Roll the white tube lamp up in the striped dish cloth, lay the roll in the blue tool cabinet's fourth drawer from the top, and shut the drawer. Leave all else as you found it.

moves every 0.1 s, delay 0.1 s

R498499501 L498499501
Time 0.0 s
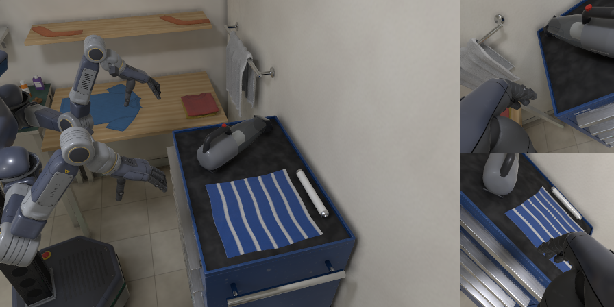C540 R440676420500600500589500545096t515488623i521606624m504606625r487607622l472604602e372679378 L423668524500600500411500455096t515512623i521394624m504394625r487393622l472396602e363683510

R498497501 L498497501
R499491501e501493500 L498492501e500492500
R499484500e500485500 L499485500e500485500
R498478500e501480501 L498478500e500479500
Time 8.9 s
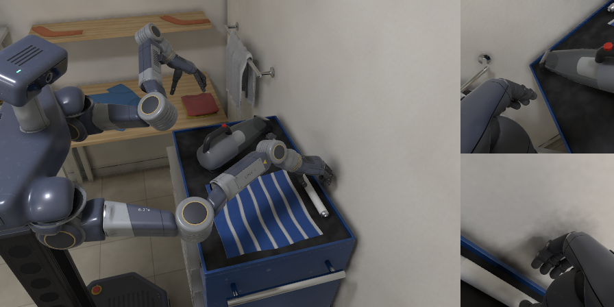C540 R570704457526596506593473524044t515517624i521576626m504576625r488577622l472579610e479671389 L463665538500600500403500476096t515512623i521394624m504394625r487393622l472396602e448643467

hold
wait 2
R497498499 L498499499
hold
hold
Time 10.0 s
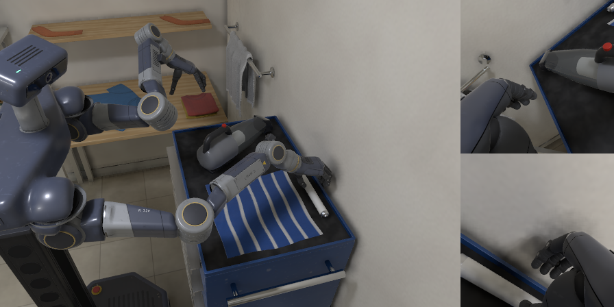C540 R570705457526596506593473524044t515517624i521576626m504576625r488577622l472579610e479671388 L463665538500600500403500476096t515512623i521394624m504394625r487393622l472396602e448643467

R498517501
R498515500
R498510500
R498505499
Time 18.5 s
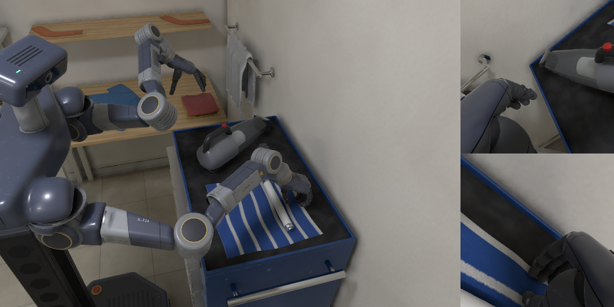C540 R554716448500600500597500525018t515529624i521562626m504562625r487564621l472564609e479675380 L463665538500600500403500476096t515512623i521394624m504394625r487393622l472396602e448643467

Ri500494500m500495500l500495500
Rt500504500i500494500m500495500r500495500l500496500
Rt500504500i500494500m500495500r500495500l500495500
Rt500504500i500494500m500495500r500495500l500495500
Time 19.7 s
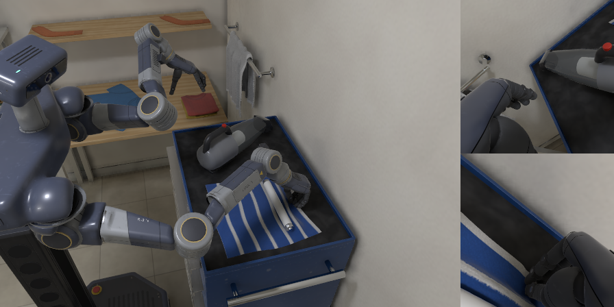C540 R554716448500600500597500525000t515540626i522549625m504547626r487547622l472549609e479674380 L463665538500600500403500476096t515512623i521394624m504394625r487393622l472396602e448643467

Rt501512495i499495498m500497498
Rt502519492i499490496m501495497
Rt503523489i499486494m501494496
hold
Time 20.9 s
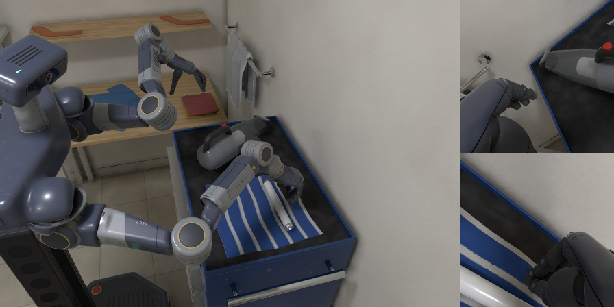C540 R546707445501600500597499525000t514547623i524548625m504547625r487547622l472549609e478671374 L463665538500600500403500476096t515512623i521394624m504394625r487393622l472396602e448643467

R471496492
R471500492l500503500
R473504493t502506499i499497499m500500499
R475507494t502505498i500498499m500501500e496505487
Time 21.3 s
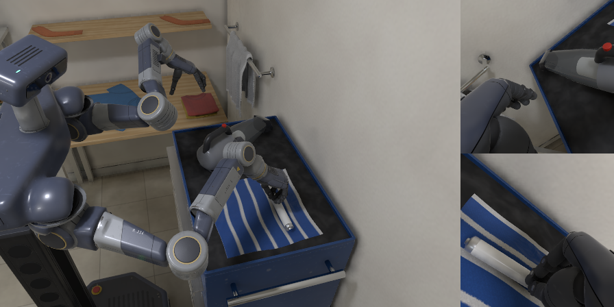C540 R533706442501600500597499525000t513544624i521550625m504549624r487551622l473553609e477673365 L463665537500600500403500476096t515512623i521394624m504394625r487393622l472396602e448643467

R478509494t501500500i501500500m499501501e496505488
R481511495t501498500m499501501e496508490
R484511496i500501500m499502501e497508494
R488510497t500498500e497506494
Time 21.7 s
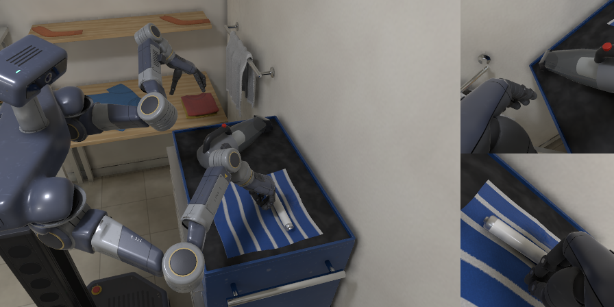C540 R524710440501600500597499525000t513545623i522550626m503549625r487551622l472553609e475676360 L463665537500600500403500476096t515512623i521394624m504394625r487393622l472396602e448643467

R491507498
R494504499i501504501
R497502499t501497500i501506501m500502500r500503500l500503500
Rt501491500i501510502m500507500r500507500l499506500
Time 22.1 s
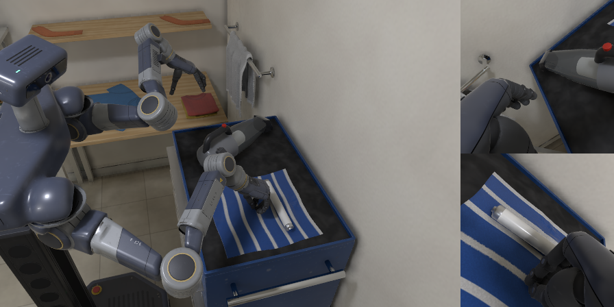C540 R521713439500600500597500525000t512542623i522549625m503552626r487551622l472553609e474678358 L463665537500600500403500476096t515512623i521394624m504394625r487393622l472396602e448643467

Rt501488500i501512501m500508500r500508500l500507500
Rt501491500i500512500m501508500r500508500l500507500
Ri500508499l501506500
Rt501499501
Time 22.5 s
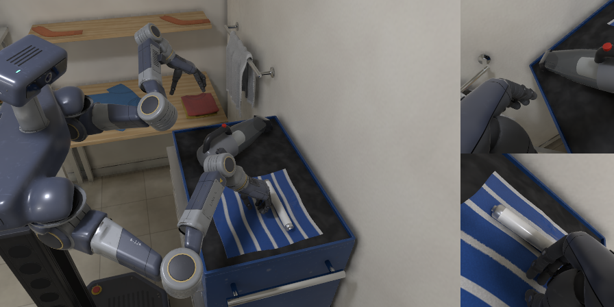C540 R521713439500600500597500525014t513531623i522560626m503561626r487560621l472561609e474678358 L463665537500600500403500476096t515512623i521394624m504394625r487393622l472396602e448643467

Ri500501500
R499498500t501496501i499504500m500505500r500505500l500505500
R499495500t501493500i499507500m500508500r500508500l500508500
R499491500
R499484500t501497500
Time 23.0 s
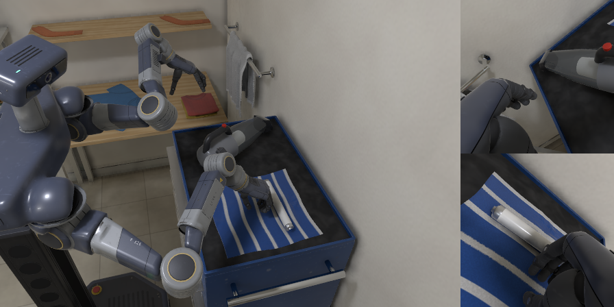C540 R521712439500600500597500525024t514528624i521566626m504566626r487566622l473568609e474678358 L463665537500600500403500476096t515512623i521394624m504394625r487393622l472396602e448643467

R500479501501500498500i500500499
R502480501501500495500
R505483501502500492500
R509489502503500488500
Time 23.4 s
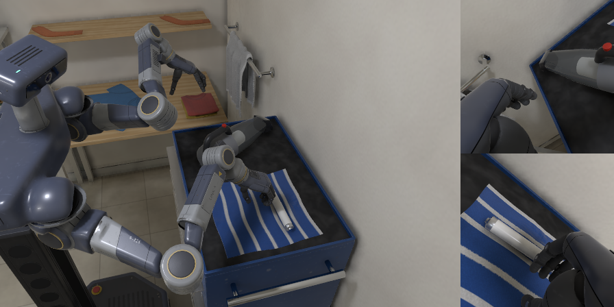C540 R522705439504600501597496525030t515524624i521569625m504570626r487570622l473572609e475675358 L463665537500600500403500476096t515512623i521394624m504394625r487393622l472396602e448643467

R511493503504500485500e497504493
R511495503505500484500e497504494
R511495503505500484500
R510495503504500485500
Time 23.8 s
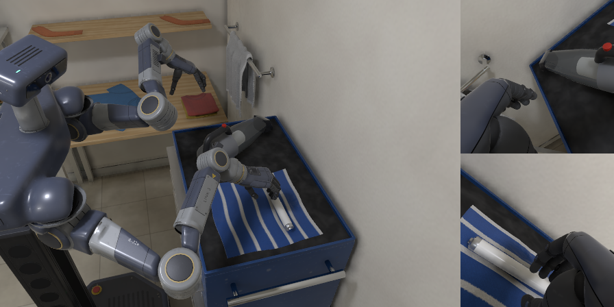C540 R528701441525597506594475524030t515524624i521569625m504570626r487570622l473572609e473676355 L463665537500600500403500476096t515512623i521394624m504394625r487393622l472396602e448643467

R509496503503500486500
R507497503503500490500
R503498502502500494500
R501498500501500497500
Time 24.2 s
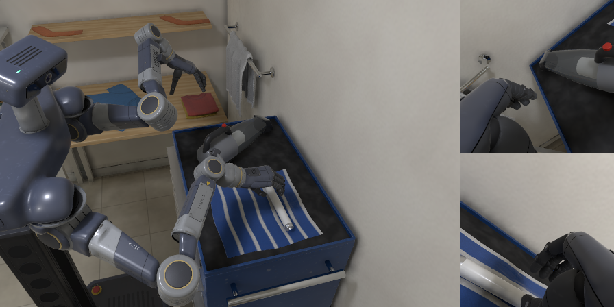C540 R533699442543589511587455523030t515524624i521569625m504570626r487570622l473572609e472680354 L463665537500600500403500476096t515512623i521394624m504394625r487393622l472396602e448643467

R499499500
hold
hold
R503501501499500502500t500499500i500502500r500501500l500501500
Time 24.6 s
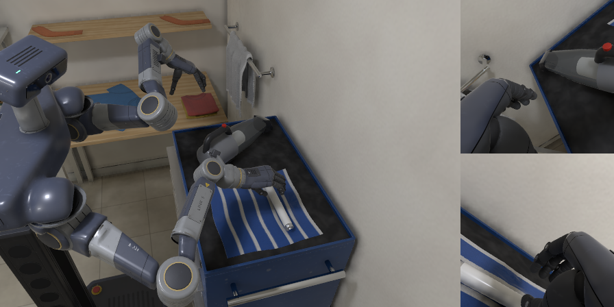C540 R534699442546588512585453522030t515524624i521569625m504570626r487570622l473572609e472681354 L463665537500600500403500476096t515512623i521394624m504394625r487393622l472396602e448643467

R507502502498500505500
R513504503498500509500e506489510
R518507504497500512500e508487516
R522509505496500514500e509488521
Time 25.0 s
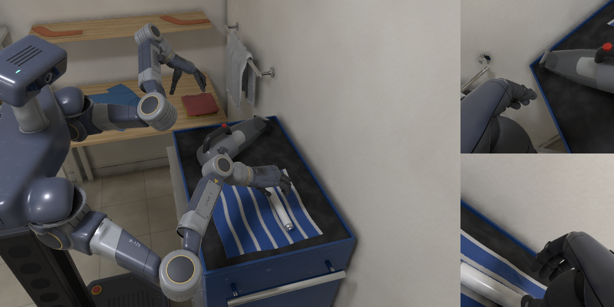C540 R538701443536593509590463523031t515524624i521571625m504570626r487571622l473573609e473678356 L463665537500600500403500476096t515512623i521394624m504394625r487393622l472396602e448643467

R523509506496500515500e510488527
R524508506496500516500e509489531
R523509506496500515500e508490535
R519511505497500512500e505493531
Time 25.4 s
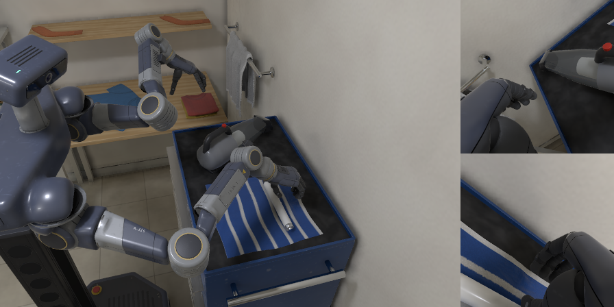C540 R548706446513599503596487525032t515524624i521571625m504570626r487571622l473573609e477673367 L463665537500600500403500476096t515512623i521394624m504394625r487393622l472396602e448643467

R515514503497500509500
R510515502498500505500
R504516501
R501514499500501500500
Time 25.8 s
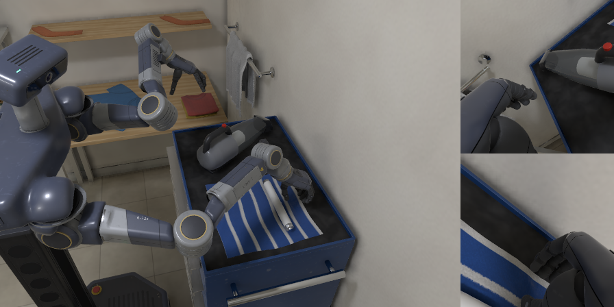C540 R554712447500600500597500526032t515524624i521571625m504570626r487571622l473573609e479671379 L463665538500600500403500476096t515512623i521394624m504394625r487393622l472396602e448643467

R500511499
R499507500
R499503500
Rm500501500
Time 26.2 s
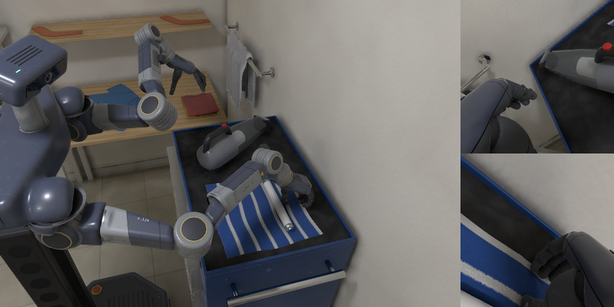C540 R554716447500600500597500525031t515524624i521571625m504569625r487571622l473573609e479674379 L463665537500600500403500476096t515512623i521394624m504394625r487393622l472396602e448643467

hold
Rm501502500
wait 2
R498503500
Rt500504500i500497500m500497500r500496500l500496500
Rt500505500i500496500m499496500r500495500l500495500
Rm499496500r500495500l500495500
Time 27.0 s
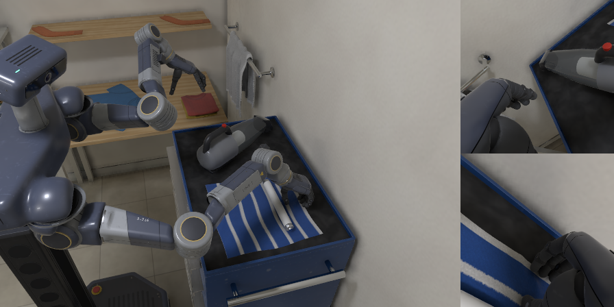C540 R554716447500600500597500525031t514524624i521570625m505570625r487570622l473572609e479674380 L463665537500600500403500476096t515512623i521394624m504394625r487393622l472396602e448643467

Rt501505500i500496500m500496500r500495500l500495500
Rt501505500i500496500m500496500r500495500l500495500
Rm500496500r500495500l500495500
Rt501505500i500496500m500496500r500495500l500495500
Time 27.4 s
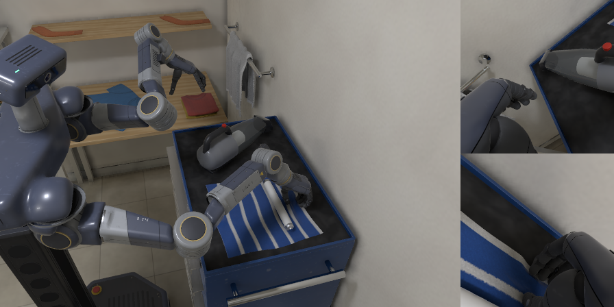C540 R554716447500600500597500525022t514528624i521565625m504565625r487563622l472565609e479674380 L462665538500600500403500476096t515512623i521394624m504394625r487393622l472396602e448643467

Rt501505500i500496500m500496500r500495500l500495500
R500504499t501506500i500496500m500496500r500495500l500495500
Rt500506499i500496500m500496500r500495500l500495500
Rt500506499i500496500m500496500r500495500l500495500
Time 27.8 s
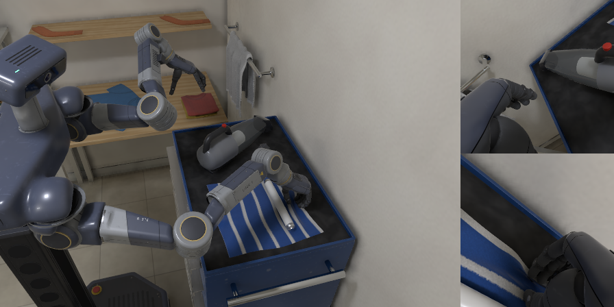C540 R554716447500600500597500525013t515532625i521560625m504560625r487557622l472559609e479674380 L462665538500600500403500476096t515512623i521394624m504394625r487393622l472396602e448643467

Rt500506500i500496500m500495500r500494500l500495500
Ri500496500m500495500r500494500l500495500
Rt501505500i500496500m500495500r500495500l501495500
Rt501506500i500495500m500495500
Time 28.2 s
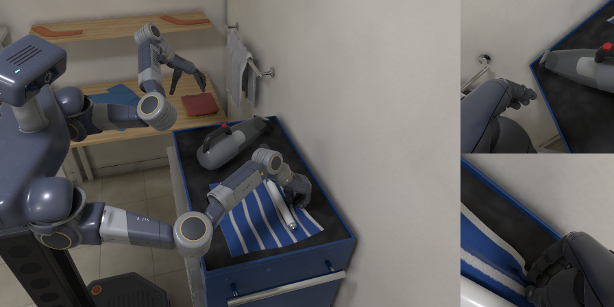C540 R554716447500600500597500525003t514537625i521556625m504554625r487550622l472552609e479674380 L462665538500600500403500476096t515512623i521394624m504394625r487393622l472396602e448643467

R499504499t501507500i500495500m500495500
Rt500502499i500494499m500495500l500499500
Rt501503499m500497500
Rt501513496i499495498m501497498
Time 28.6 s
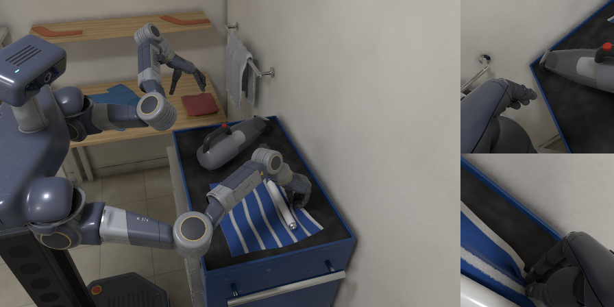C540 R554716447500600500597500525000t514539626i521551626m504550626r487547622l473549609e479674380 L462665538500600500403500476096t515512623i521394624m504394625r487393622l472396602e448643467

Rt502522493i499492497m501496497
R498504499t503527489i499490495m501494496
R497501498
R496497498t503523490
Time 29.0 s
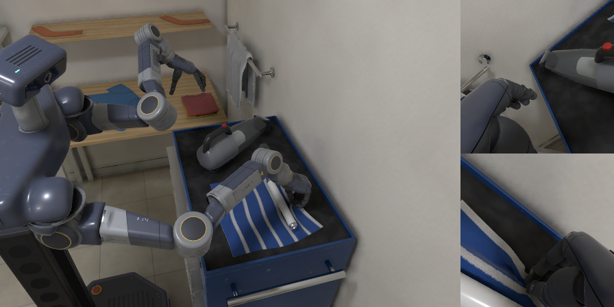C540 R554716447501600500597499525000t515543625i522549625m504550626r487547622l472549609e479674380 L462665538500600500403500476096t515512623i521394624m504394625r487393622l472396602e448643467

R495490498i497490496
R494484498t503521491
R494485498
R495490499
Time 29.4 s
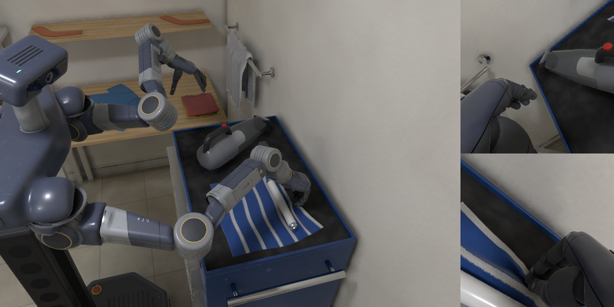C540 R553712447500600500597500525000t514546624i521552626m504551626r487547622l472549609e479672378 L463665538500600500403500476096t515512623i521394624m504394625r487393622l472396602e448643467

R497495499i499486494
hold
hold
hold
